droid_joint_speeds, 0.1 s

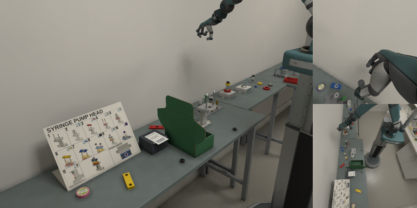R joints 83 26 106 2 0, 153 -610 539, 2 -16 -99, 13 -98 16, 29, tips 16 17 107, 16 77 107, 6 43 74. Torso joints 965. Base. Camera 1136 545 763, -44 -81 -39, -87 50 -4

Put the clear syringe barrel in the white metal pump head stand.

[0.25, 0.46, -0.98, 0.86, 0.01, 0.70, 0.000, 0.000, 0.000, 0.000, 0.000, 0.000, 0.000, 0.000, 0.000, 0.000, 0.000, 0.000, 0.00]
